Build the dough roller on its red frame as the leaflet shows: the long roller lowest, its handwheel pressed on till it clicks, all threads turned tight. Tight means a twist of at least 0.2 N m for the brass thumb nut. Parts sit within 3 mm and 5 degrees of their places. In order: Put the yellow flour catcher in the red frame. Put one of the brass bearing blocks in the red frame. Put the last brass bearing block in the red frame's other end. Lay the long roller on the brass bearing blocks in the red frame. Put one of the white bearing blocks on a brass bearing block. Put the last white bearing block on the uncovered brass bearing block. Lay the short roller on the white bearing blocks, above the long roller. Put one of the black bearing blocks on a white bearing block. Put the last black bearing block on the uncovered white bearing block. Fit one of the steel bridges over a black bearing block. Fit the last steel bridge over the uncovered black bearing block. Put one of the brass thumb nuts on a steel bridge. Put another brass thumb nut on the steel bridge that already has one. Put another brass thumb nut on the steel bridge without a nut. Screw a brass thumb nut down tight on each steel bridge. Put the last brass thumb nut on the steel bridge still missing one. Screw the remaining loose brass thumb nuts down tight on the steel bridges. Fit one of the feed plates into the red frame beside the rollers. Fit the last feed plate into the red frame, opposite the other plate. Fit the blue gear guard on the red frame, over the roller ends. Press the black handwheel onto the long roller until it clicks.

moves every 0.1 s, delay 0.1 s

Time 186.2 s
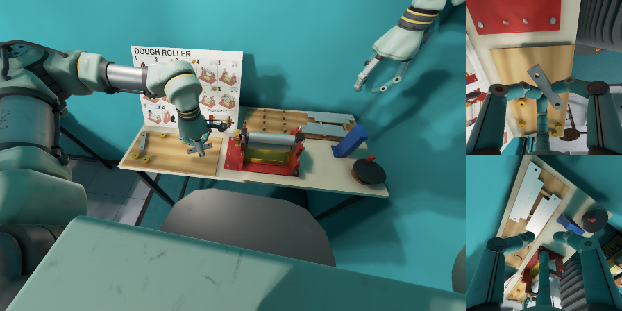C555 R607568365500600500488500401036t500474647i522513646m477513647e608513294 L475603334500600501539501408013t500521633i508491630m493492630e404538325

L566442499500470500500
L570448500500470501500
L576459500500469500500
L581470501501469500500
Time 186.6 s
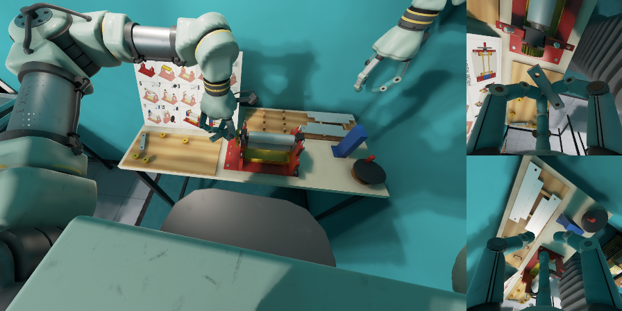C555 R607568365500600500488500401036t500474647i522513646m477513647e608513294 L496586334499600500566501425013t500521633i508491630m493492630e423528331

L584482500501469500500
L586491501501470500500e588501503
L586496500501471500500e589506497
L585498501501471500500
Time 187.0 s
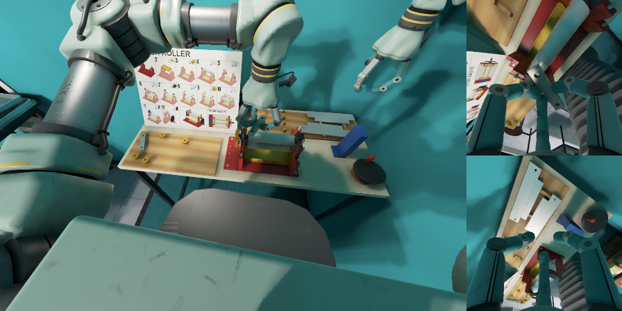C556 R607568365500600500488500401036t500474647i522513646m477513647e607512294 L522580335498600500587502451013t500521633i507491629m493491630e449523334

L578499500501473500500
L569499500501476500500
L554502500502481499500
L539505501502486499500
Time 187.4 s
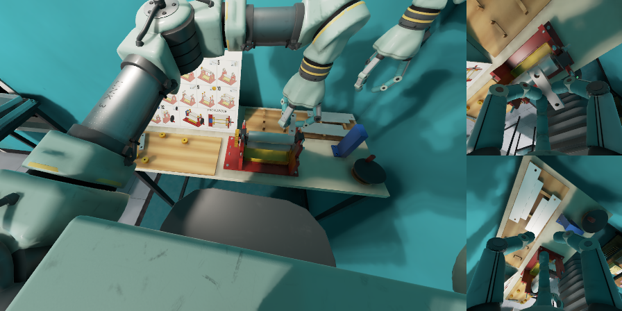C556 R607567365500600500488500401036t500474647i522513646m477513647e607512294 L546580335497600500597503477013t500521633i507491629m493491630e475524331

L523510501
L511514501501496499500
L504514500
L501513499
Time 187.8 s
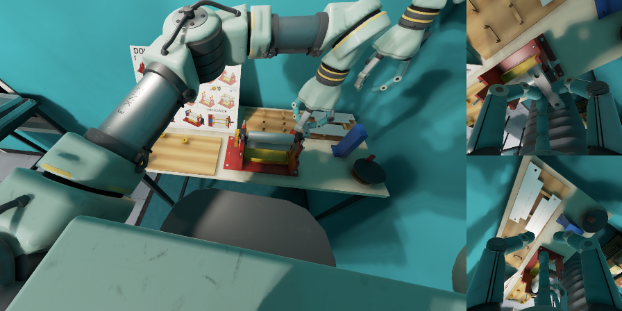C555 R607567365500600500488500401036t500474647i522513646m477513647e607512294 L554583335497600501599503487013t500521633i507491629m493491630e486526327

hold
hold
hold
hold
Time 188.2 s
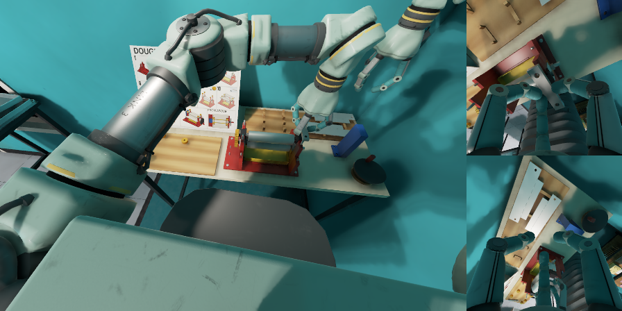C556 R607567365500600500488500401036t500474647i522513646m477513647e607512294 L555586335498600501599503487013t500521633i507491629m493491630e486529328

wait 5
L497499499
hold
hold
L498498499
hold
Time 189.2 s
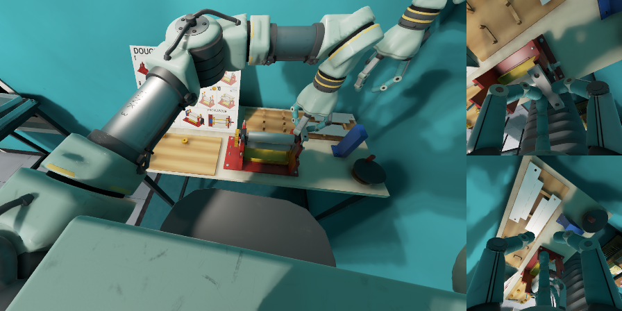C556 R607567365500600500488500401036t500474647i522513646m477513647e607512294 L555586335498600501599502487013t500521633i507491629m493491630e486529328

hold
L498499498
L498502498499499501500
L498504497
L498506498
L499506498
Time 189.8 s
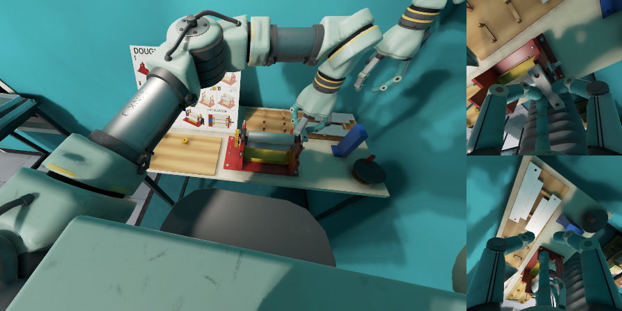C556 R607567365500600500488500401036t500474647i522513646m477513647e607512294 L554587335497600500599503488013t500521633i507491629m493491630e486529328

L499506498
L499506499
L498506499
L498506499
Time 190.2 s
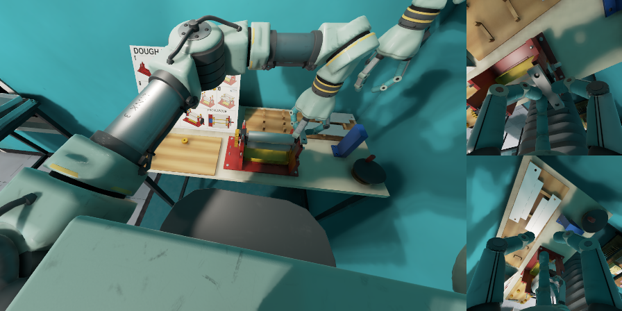C556 R607567365500600500488500401036t500474647i522513646m477513647e607512294 L555590335497600500599503488013t500521633i507491629m493491630e486531328

L498506499
L499506499
L499506499
L499505498
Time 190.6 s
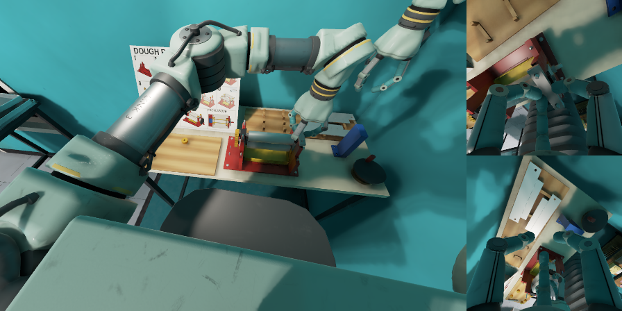C556 R607567365500600500488500401036t500474647i522513646m477513647e607512294 L554592335497600500599503488013t500521633i507491629m493491629e486532328

hold
Lt500490494i497507497m504507496
hold
L499498499500500500500
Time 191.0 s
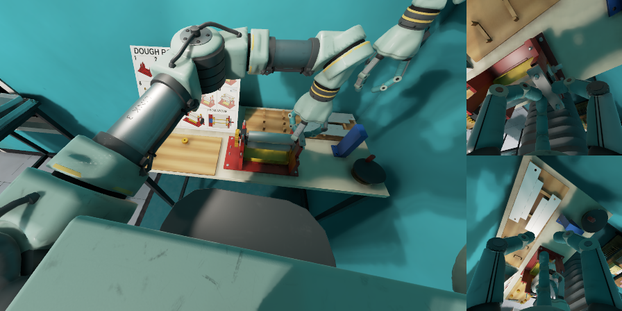C555 R607567365500600500488500401036t500474647i522513646m477513647e607512294 L555592335497600500599503488012t500521632i507491628m494491629e486533329

hold
hold
hold
hold
L498499499
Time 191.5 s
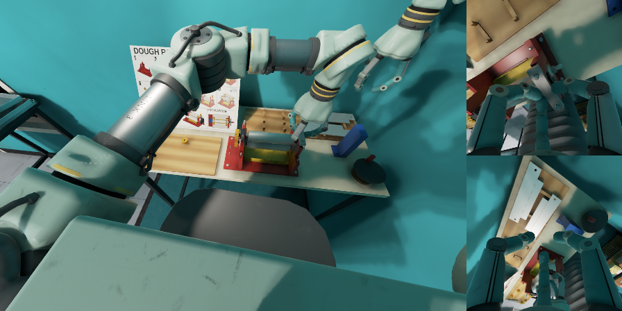C556 R607567365500600500488500401036t500474647i522513646m477513647e607512294 L555592335497600500599503488012t500521632i507491629m494491629e486533328

L498496499
L496487499
L489477500
L469474502
L446477505
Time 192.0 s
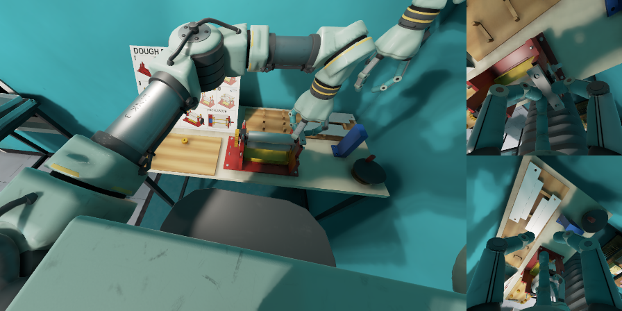C556 R607567365500600500488500401036t500474647i522513646m477513647e607512294 L554590335497600500599503488012t500521632i507492629m494492629e485531328

L426482507
L418485507
L415487506e420496512
L415488506
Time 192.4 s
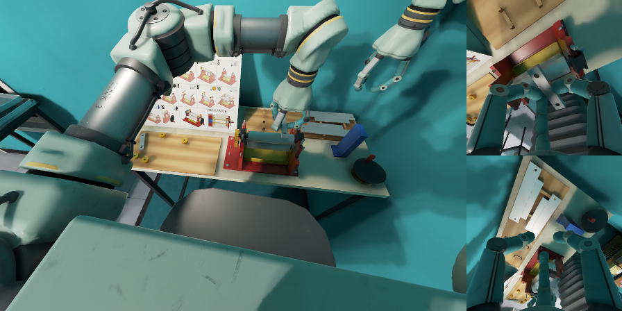C556 R607567365500600500488500401036t500474647i522513646m477513647e607512294 L536584337497600501599503488012t500521632i507492629m494492629e467526333

L415488506
L414488507
L413488507
L414488507
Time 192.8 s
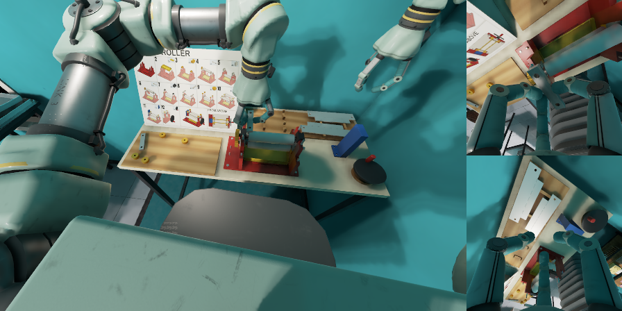C556 R607567365500600500488500401036t500474647i522513646m477513647e607512294 L510580339497600501599503488012t500521632i507492629m494492629e441525334

L418489506
L426489505
L438491503
L452492502
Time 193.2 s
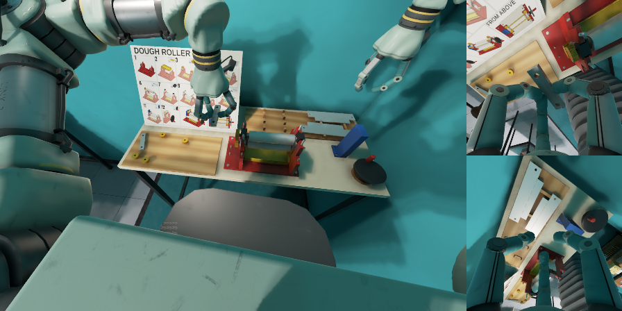C556 R607567365500600500488500401036t500474647i522513646m477513647e608512294 L484577342497600501599503488012t500521632i507492629m494492630e417523328

L467494502
L479496501
hold
L495498499
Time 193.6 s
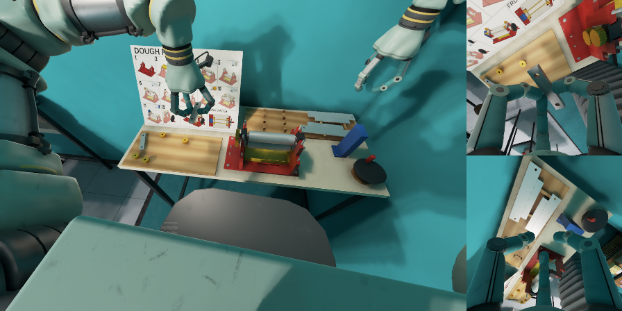C555 R607567365500600500488500401036t500474647i522513646m477513647e608512294 L472575343497600500599503488012t500521632i507492629m494492630e406522322

hold
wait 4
L501499499
hold
hold
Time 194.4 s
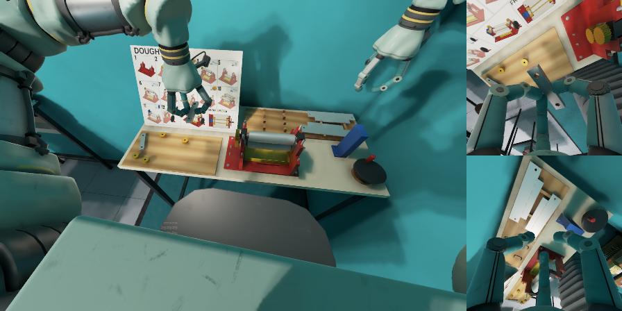C556 R607567365500600500488500401036t500474647i522513646m477513647e607512294 L470575343497600500599503488012t500521632i507492629m494492630e405522322

hold
R498499497 L500498499t500490495i496507495
R489500494t500491500i508505500m493504500
R478502489t500485500i513508500m487507500
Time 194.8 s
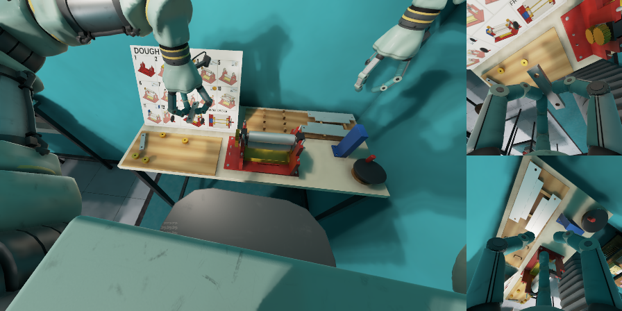C556 R607567365500600500488500401037t500473647i523513647m477513647e608512294 L470575343497600500599503488012t500521632i507492629m494492630e405522322

R461506482
R447508476m493504500
R435510471i503501500
R428511468
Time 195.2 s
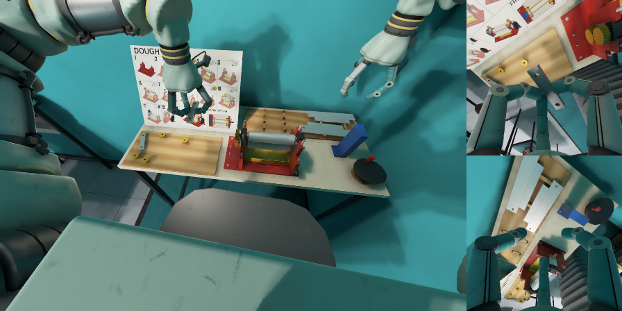C555 R595569360500600500488500401065t500459647i535520647m465520647e610511291 L470575343497600500599503488012t500521632i507492629m494492630e405522322

R425512467
R424512467
R424513467
R424513467
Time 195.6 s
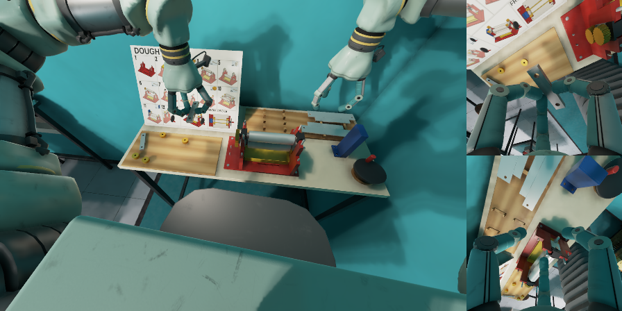C555 R572573351501600501488501401066t500459647i535520647m465520647e610510290 L470575343497600500599503488012t500521632i507492629m494492630e405522322

R424513466
R425512467
R430511468
R437511472
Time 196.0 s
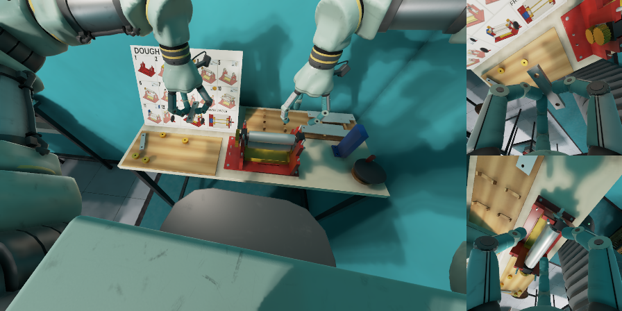C555 R549578341501600501488501401066t500459647i535520647m465520647e604510295 L470575343497600500599503488012t500521632i507492629m494492630e405522322

R451514478
R466517484
R481517490
R492515495
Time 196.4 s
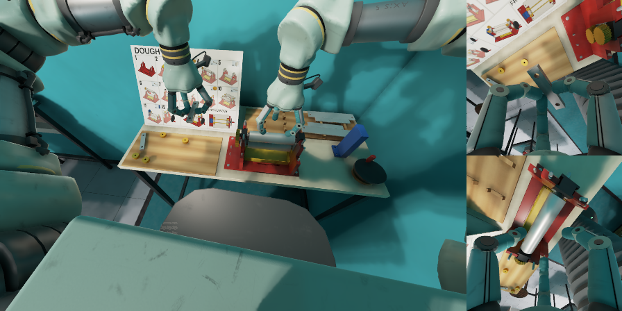C555 R534582335501600500488500401066t500459647i535520647m465520647e596511302 L471575343497600500599503488012t500521632i507492629m494492630e406522322

hold
hold
hold
R501499498
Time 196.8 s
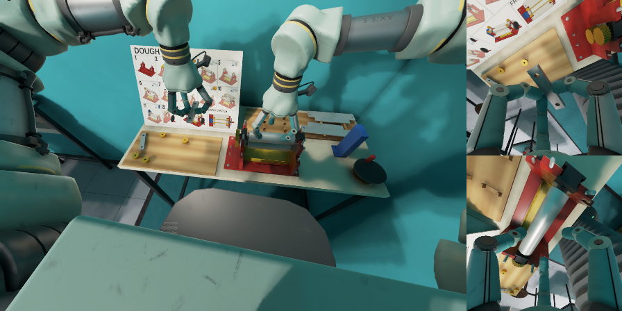C555 R532586334500600500488500401066t500459647i535520647m465520647e594514303 L471575343497600500599503488012t500521632i507492629m494492630e406522322

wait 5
R501507499501500500500
R501514499502500500500
R501520499
R500520499
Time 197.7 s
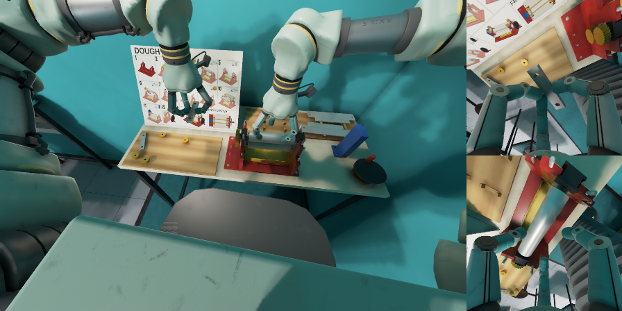C555 R532587334500600501488501401066t500459647i535520647m465520647e595515304 L471575343497600500599503488012t500521632i507492629m494492630e406522322

R500519499 Lm504507494
R500518499
R501515499
R501512498
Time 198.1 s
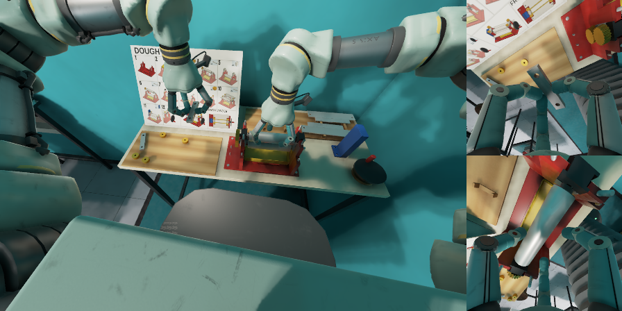C555 R532594334500600502488502401066t500459647i535520647m465520647e595519305 L470575343497600500599503488012t500521632i506492629m494492629e406522322

hold
hold
hold
Rt500505500i496498500m504498500
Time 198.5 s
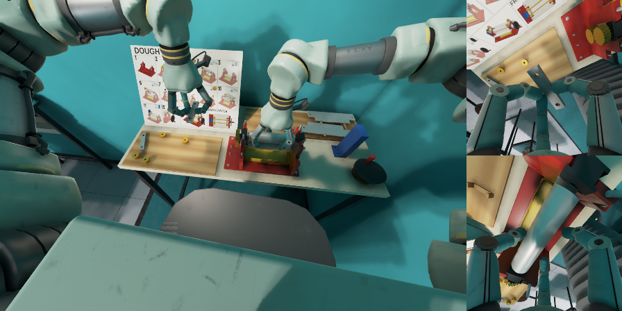C555 R532597334500600502488502401066t500459647i535520647m465520647e595521306 L470575343497600500599503488012t500521632i506492629m494492629e406522322

Rm505498500
Rt500501500i496498500m505498500
Ri496498500m505497500
Ri496498500m505497500
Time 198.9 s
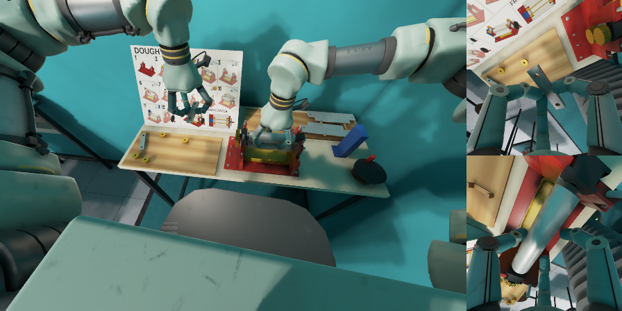C556 R532597334500600502488502401059t500461647i532518647m469518647e595521305 L470575343497600500599503488012t500521632i506492629m494492629e406522322

Ri496498500m505497500
Ri496498500m505497500
Ri496497500m505497500
Ri496497500m505497500
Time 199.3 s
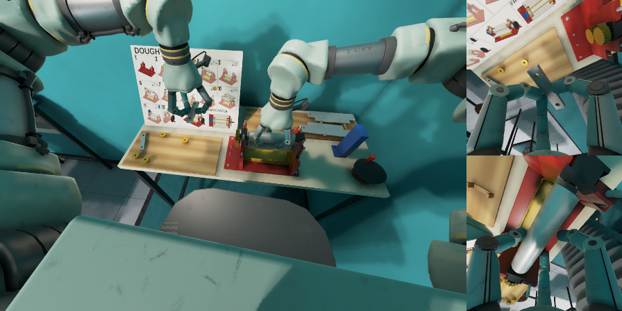C555 R532597334500600502488502401051t500460647i527516647m475514647e595521306 L470575343497600500599503488012t500521632i506492629m494492629e406522322

Ri496498500m505497500
Ri496498500m505497500
Ri496498500m505497500
Ri496498500m505497500
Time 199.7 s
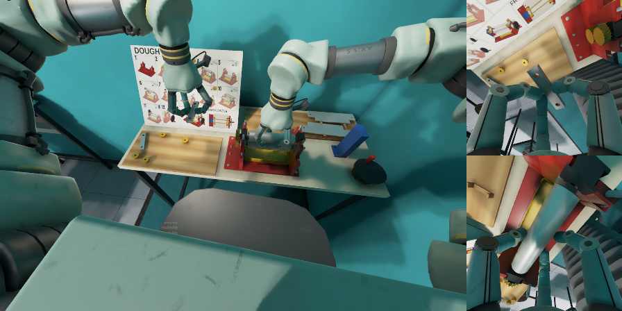C555 R532597334500600502488502401043t500460647i522513647m481511647e595521306 L470575343497600500599503488012t500521632i506492629m494492629e406522322

Ri496498500m505497500
Ri496498500m503498500
Ri496497500m500500499
Ri496497500m499500499
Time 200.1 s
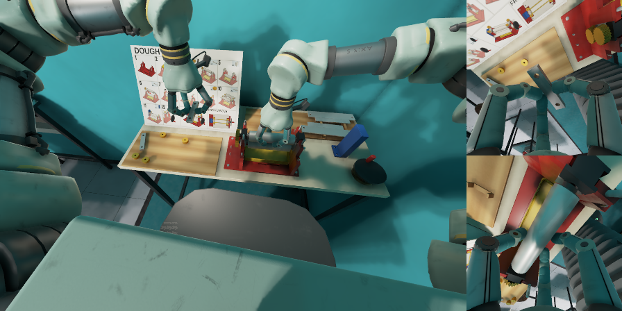C555 R532597334500600502488502401036t500460647i518510647m485509647e595521306 L470575343497600500599503488012t500521632i506492629m494492629e406522322

Ri495497500
Ri495497500
Ri495497499
Ri494496499
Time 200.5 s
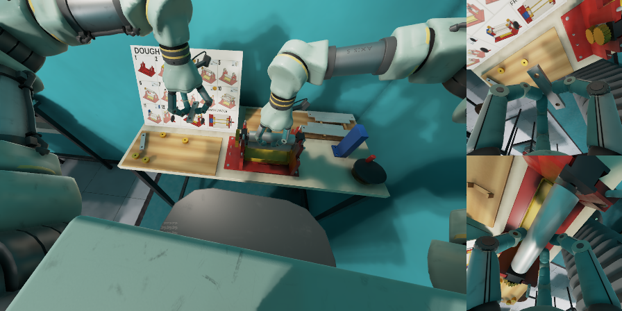C555 R532597334500600502488502401034t500460647i514509648m484510647e595521306 L470575343497600500599503488012t500521632i506492629m494492629e406522322

Ri494495499
hold
Ri494495499
Ri494494498
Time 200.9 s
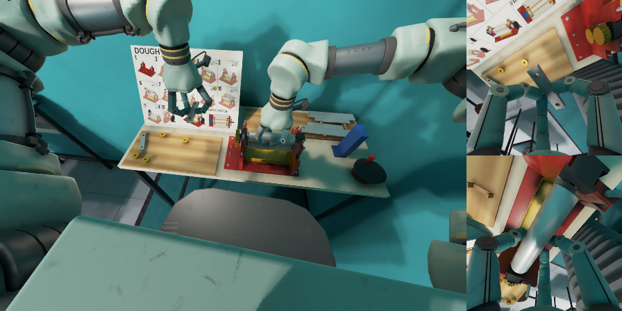C555 R532597334500600502488502401032t500459647i510508648m484510647e595521306 L470575343497600500599503488012t500521632i506492629m494492629e406522322

Rt500506499i493494496m505497498
Rt500514496i484488488m515491492
Rt500523493i476483480m523486485
Rt500525491i478482480m520486485
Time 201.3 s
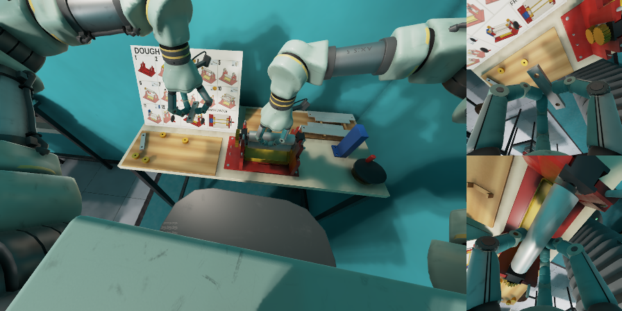C555 R532597334500600502488502401024t500461647i503507646m491508644e595521306 L470575343497600500599503488012t500521632i506492629m494492629e406522322

Ri480482482m517487487
Rm516487488
Rt500524492i481481482
Rm516486488
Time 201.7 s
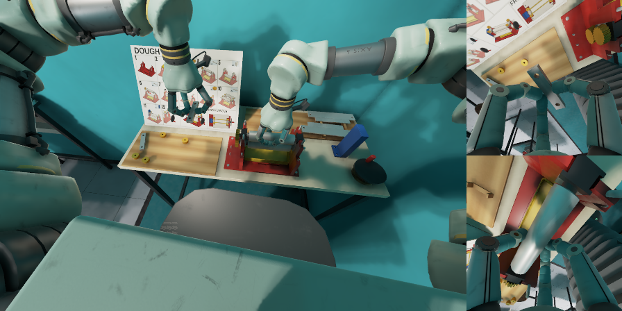C555 R532597334500600502488502401022t500462646i503507645m492507644e595521306 L471575343497600500599503488012t500521632i506492629m494492629e406522322

hold
Ri482480483
hold
hold
R500497500i482479483m515485488
hold
hold
hold
Ri483479483
hold
Ri484478483m514485489
hold
hold
hold
hold
hold
Ri485478483m513485489
hold
hold
Ri486477484m512485490
hold
hold
hold
hold
Rt500525491m511485490
hold
hold
Ri487477485m510485491
hold
hold
hold
hold
hold
Ri488477485m509485491
hold
hold
Rm508484492
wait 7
Rt500526491i488478486m507483492
hold
hold
hold
hold
hold
hold
R501498500501501500500
hold
hold
hold
hold
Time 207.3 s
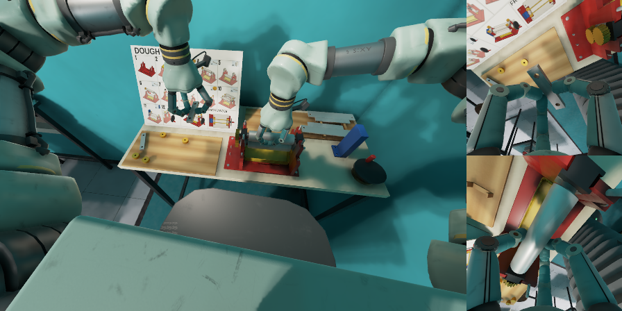C555 R532597334500600502488502401022t500461646i503506646m491506644e595521306 L471575343497600500599503488012t500521632i506492629m494492629e406522322

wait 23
R501499499500500500500
hold
hold
hold
R501498500t500522493i489484490m507488494
R501498501501501500500t500509498i496494497m502495498
Rt500499500i501500500m499500500
Rt500498500i502500500m498500500
R501498500t500497500i503500499m497500500
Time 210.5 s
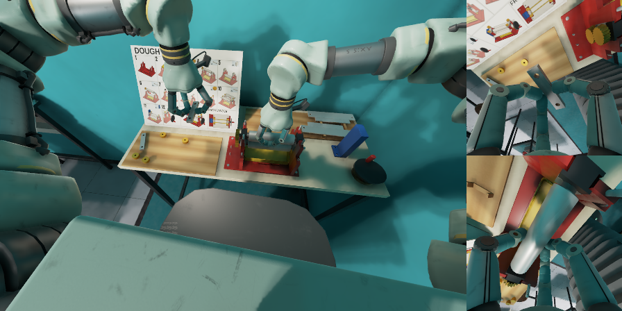C555 R532597334500600502488502401025t500460646i503508646m490508645e595521306 L471575343497600500599503488012t500521632i506492629m494492629e406522322

Rt500496500i504500499m496500500 L502499499500499500500
Rt500489500i519507500m480509501 L509499498500492500500
R501497500t500491500i531513499m473513500 L517499497500484499500
R501487499t500496500i533513498m477512500 L529499496500471499500
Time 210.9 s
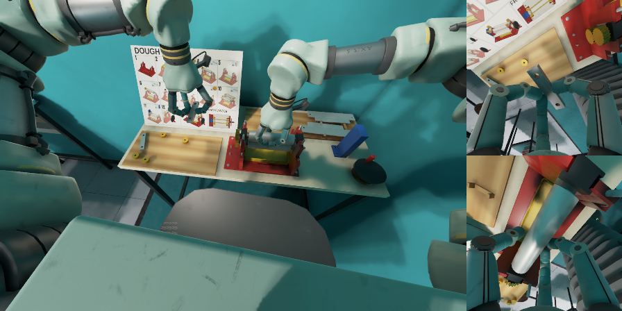C555 R532597334500600502488502401038t500454646i510511646m484511645e595521306 L471575343497600500599503490012t500521632i506492629m494492629e406522322

R503475499t500505500i505500500m501499501 L539500495499461498500
R512464503t500512500i494495501 L548501494499452498500
R525460508t500512500i491495501 L552501494499448498500t500491496i496507494
R545464517499500500500t500512500i497498501 L554501493499446498500
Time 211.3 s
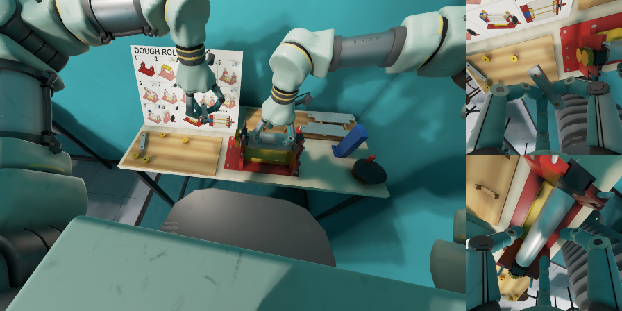C556 R533591335500600503488503401060t500455647i530517646m470517647e595517304 L481576342499600499597502525012t500521632i506492629m494492629e414524327

R563470524t500512500i496498500m504498500 L555501493499445498500
R575476529t500506500i499500500m501499500 L555501493499445498500
R580478531t500505498i491495497m510494497 L555501493499444498500
R581479532t500503500i498499500m502499500 L555501493499445497500
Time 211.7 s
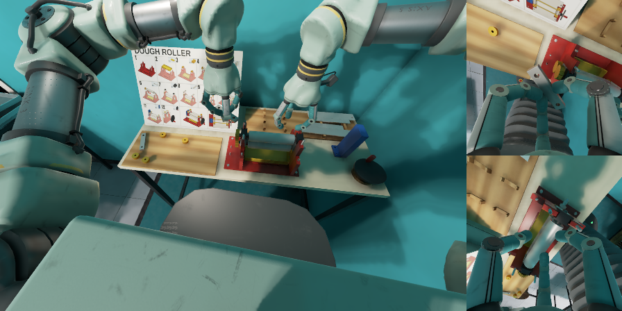C555 R549582342500600502488502401043t500469647i525514646m476514647e604513297 L498577341502600498567501574012t500521633i506492629m493492629e428528333

R581478532t500505499i495497498m506497498 L554501493499444497500e550520510
R581478532t500513496i487492494m513492493 L553501493498445498500e553521508
R580479532499500499500t500501500i499499500m501500500 L553501493496445498500e553520505
R577479531t500497502i506503503m493504503 L553501494495445499500
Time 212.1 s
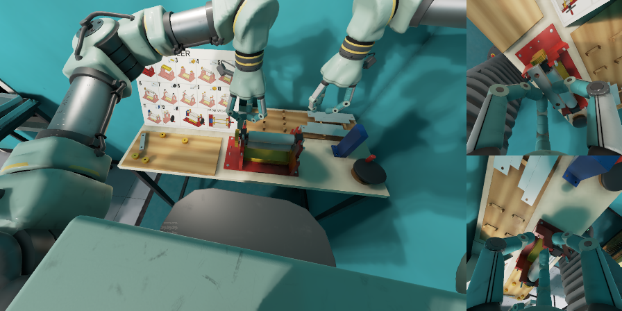C555 R574575352500600501488501401025t500477645i517510644m484509644e611512291 L515577339505600498514501599012t500521633i506492629m493492629e443533336

R572481529 L553501494495445498500
R560483524 L553501494495445498500
R548486519 L553501493495445498500
R533490512 L552501493494445498500
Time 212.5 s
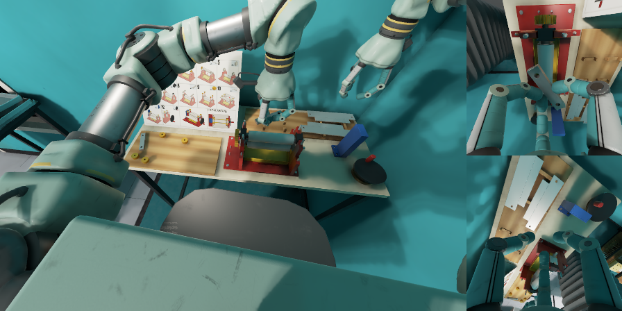C556 R597569361499600500487500401036t500474646i523513646m478513646e610511291 L532578337508600497456507590012t500521633i506492629m493492629e459538336

R521492508 L551501493494445499500
L548501494495449499500
L543501494496454499500
R500498499500500500500 L534503495497463498500
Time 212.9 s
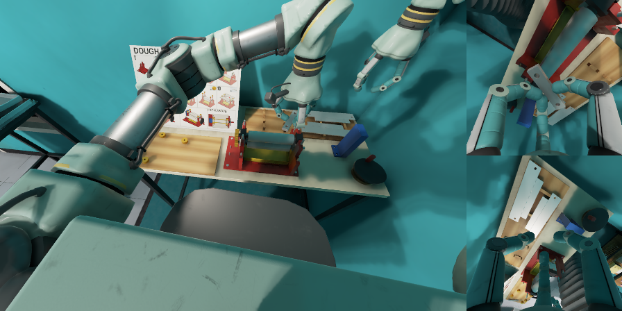C556 R606567365500600500488500401037t500474647i523513646m477513647e607512294 L548579336511599496414512550012t500521633i506492629m493492629e475542333

L524505496498472498500
L514510497499483499500
L507514499
L502515499
